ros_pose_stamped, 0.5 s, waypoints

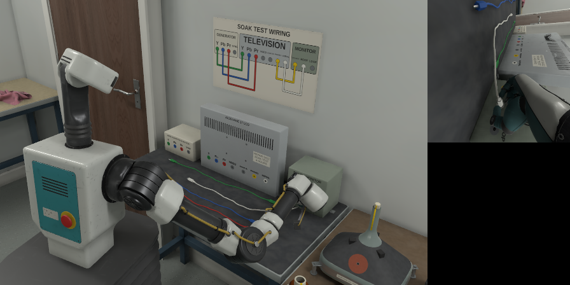R 626 -461 822, 71 -21 -68, 31 95 3, 10, tips 18 29 106, 17 65 108, 6 44 72, -10 41 62, -22 40 56. Base. Camera -659 -713 1703, 81 39 -44, 44 -90 0
pose: {position: {x: 0.6264, y: -0.4613, z: 0.8216}, orientation: {x: 0.148, y: 0.903, z: -0.049, w: 0.400}}
gripper: {position: 0.0103}
thumb: {thumb_x: 0.0176, thumb_y: 0.0292, thumb_z: 0.1061}
index: {index_x: 0.0174, index_y: 0.0653, index_z: 0.1077}
middle: {middle_x: 0.0064, middle_y: 0.0437, middle_z: 0.0724}
ring: {ring_x: -0.0103, ring_y: 0.0412, ring_z: 0.0623}
little: {little_x: -0.0220, little_y: 0.0397, little_z: 0.0556}
base: {forward: 0.0000, left: 0.0000, turn_left: 0.000}

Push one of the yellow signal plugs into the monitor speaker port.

pose: {position: {x: 0.5907, y: -0.4564, z: 0.8516}, orientation: {x: 0.198, y: 0.917, z: -0.060, w: 0.342}}
gripper: {position: 0.0098}
thumb: {thumb_x: 0.0176, thumb_y: 0.0294, thumb_z: 0.1061}
index: {index_x: 0.0167, index_y: 0.0648, index_z: 0.1076}
middle: {middle_x: 0.0064, middle_y: 0.0435, middle_z: 0.0742}
ring: {ring_x: -0.0103, ring_y: 0.0409, ring_z: 0.0655}
little: {little_x: -0.0215, little_y: 0.0387, little_z: 0.0598}
base: {forward: -0.0001, left: -0.0001, turn_left: 0.000}
